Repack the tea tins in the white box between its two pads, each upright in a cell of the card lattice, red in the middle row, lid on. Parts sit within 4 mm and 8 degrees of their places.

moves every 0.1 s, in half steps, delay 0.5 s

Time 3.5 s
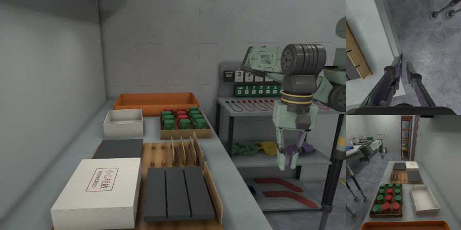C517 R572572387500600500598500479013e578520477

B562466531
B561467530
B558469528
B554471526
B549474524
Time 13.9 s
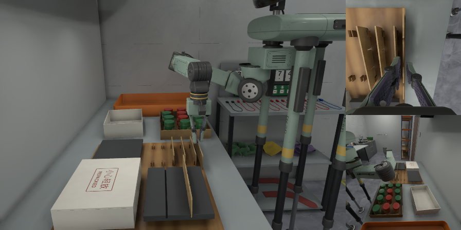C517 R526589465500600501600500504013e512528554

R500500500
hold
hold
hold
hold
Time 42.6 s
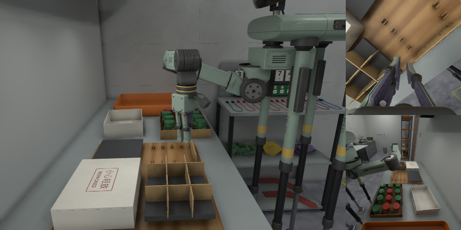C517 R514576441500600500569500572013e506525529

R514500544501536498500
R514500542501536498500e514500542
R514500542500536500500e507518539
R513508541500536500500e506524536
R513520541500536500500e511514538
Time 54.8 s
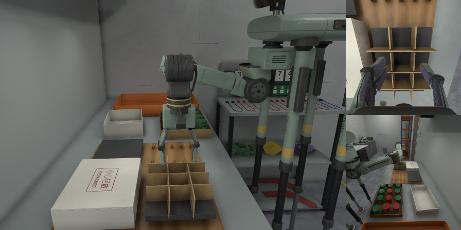C517 R506578406500600500600500503074e507527496

R500542500
R500532500
R500522500
R500512500
hold
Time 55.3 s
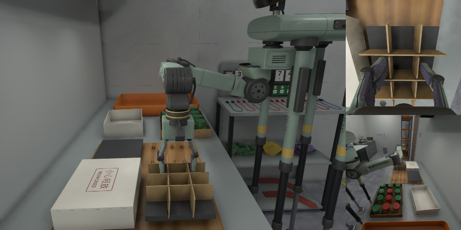C517 R506586406500600500600500504074e506530496

hold
R500500500500500500477
hold
hold
hold
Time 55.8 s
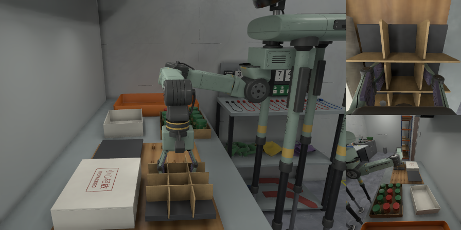C517 R505594406500600500600500504074e505534497

hold
hold
hold
hold
hold
hold
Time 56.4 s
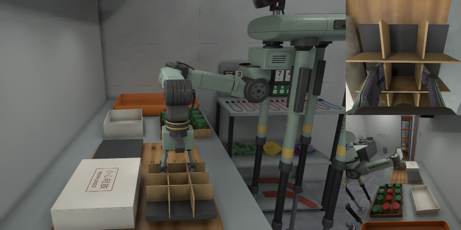C517 R505594406500600500600500504059e505534497

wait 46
R500488500
R500470500
R500446500
R499430504
R491424524
R479430550
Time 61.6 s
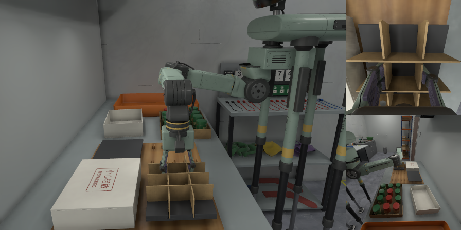C517 R505594406500600500600500504059e505534497

R468458575498498499500
R461484592499498497500
R456500601499498497500e489512598
R457502599
R456502601499498497500
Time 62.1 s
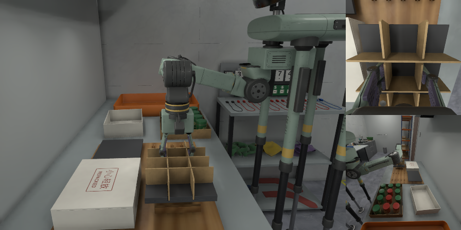C517 R505580408500600500600500504059e507527498

R458500602
R458500602
R459500600501498498500
R459500600500498496500
R457500599
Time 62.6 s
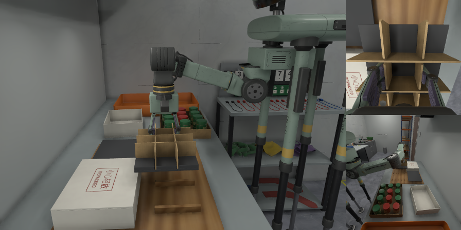C517 R496574429501600498600500506059e505527521

R456500601
R459500600501498498500
R458500602499498497500
R457500599e532498559
R456500601498498499500e535484554
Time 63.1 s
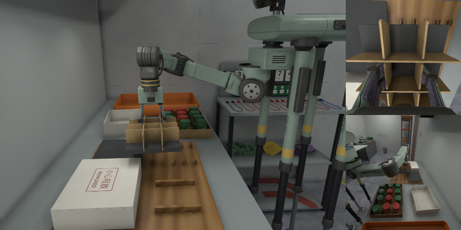C517 R485574455502600497600498507059e508529545

R459498600
R458498602500498500500
R459500600501498498500
R456500601499498497500
R456500601
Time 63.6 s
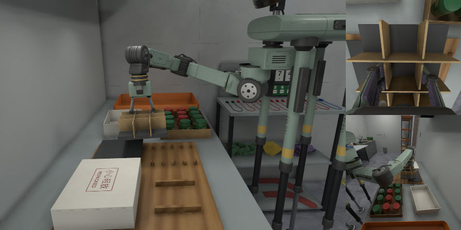C517 R472575484505600496600496509059e515532563

R458500602e521480518
R458500602500498500500e519476513
R458498602498498499500
R457500599
R457502599501498498500
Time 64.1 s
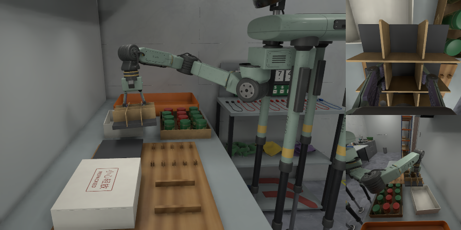C517 R461574510506600494599494511059e522532573

R461502594
R472512571
R481520540500500500500
R492516516
hold
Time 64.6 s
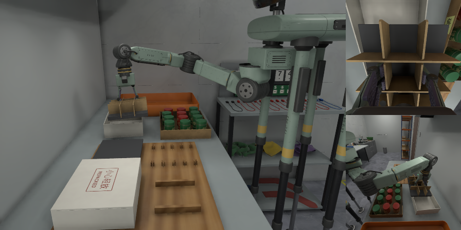C517 R449574537508599493599493512059e526530577

R500500500
hold
hold
hold
hold
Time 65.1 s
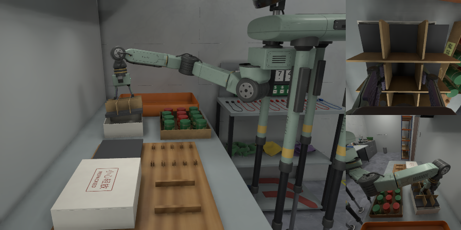C517 R443578553509599493599492513059e524533576

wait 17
R500502500
R497506501499500502500
R497510501
R497512501
R497512501
R497512503
R493508506
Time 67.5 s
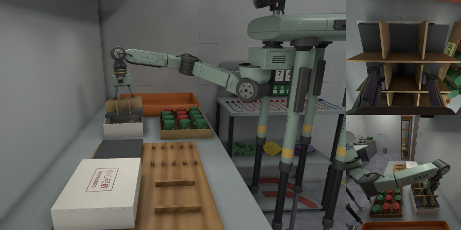C517 R443578553509599493599492513059e524533576

R488502508
R488498510
R489500511501500503500
R493502508500500504500
R497504503500500506500
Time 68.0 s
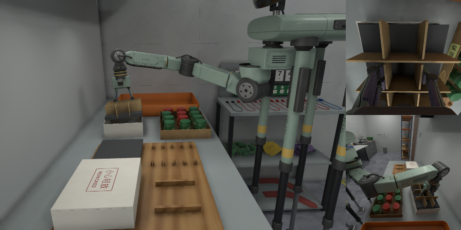C517 R442581553508599493599493513059e524534576

R500504500500500506500
R502504501500500506500
R501504503497500507500
R500504500497500507500
R501502498
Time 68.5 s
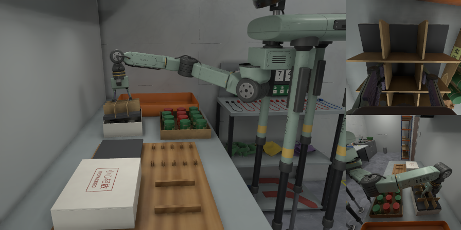C517 R439581555507600493599494513059e523535575

R502504494
R501508496
R503512499
R500508504
R499504508
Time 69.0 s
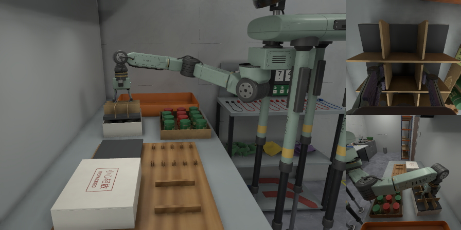C517 R439582556500600492599501513059e526536579

R498502506504500501500
R499504502506500500500
R500504500508500501500
R501504498508500501500
R501504498508500501500
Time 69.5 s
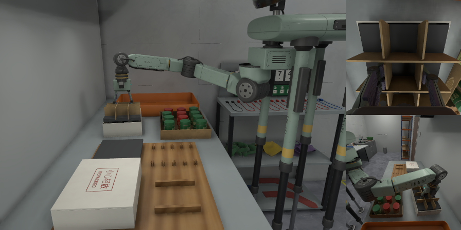C517 R440584555500600492599501513059e527537580

R501504498506500500500
R501504498
R501504498502500501500
R500502500
hold
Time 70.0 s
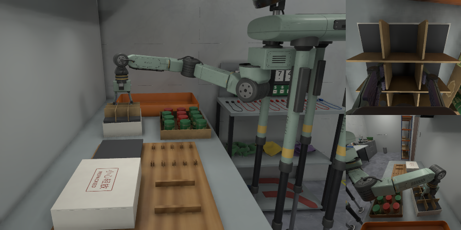C517 R439585556499600496599501513059e527536580

hold
hold
hold
hold
hold
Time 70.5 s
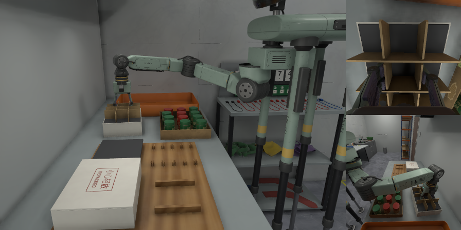C517 R440587555499600501599501513059e527536580

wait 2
R500504500
R500508500
R500512500
R500512500
R500510500
R500510500
R500512500
R500512500
R500510500
